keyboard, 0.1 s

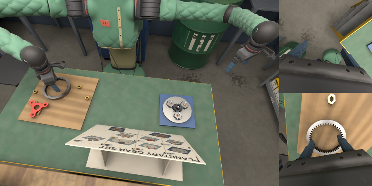R -436 692 457, 0 100 0, 41 0 -91, 76. L 521 617 531, 0 100 0, -88 0 -47, 110. Camera 746, 1 86 50, 100 -2 0

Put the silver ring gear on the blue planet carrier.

R> d1 f4
